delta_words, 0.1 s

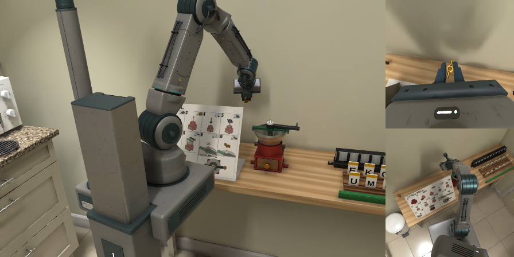R 208 463 1395, 8 75 66, 99 -1 -12, 17. Base. Camera 727, -3 39 92, 100 6 0

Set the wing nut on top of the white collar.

R right 35 up 1 near 30 ccw 10 tipleft 1 close 16 B500500500
